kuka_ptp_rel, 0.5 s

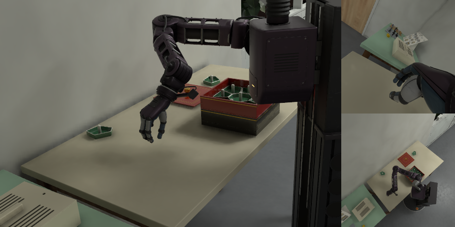R joints 97 18 -107 122 44 -64 84, 422 95 144, 7 4 -100, 80 59 8, 19, tips 12 23 105, 20 56 106, 6 55 106, -8 34 55, -18 33 50. Torso joints 647. Base. Camera 342 1156 673, 2 -92 -40, -100 1 -8

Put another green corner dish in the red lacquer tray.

PTP_REL {A1 -0.75, A2 17.15, A3 -5.25, A4 -7.56, A5 0.28, A6 11.03, A7 -9.00}
SET_torso({t1 2.7})
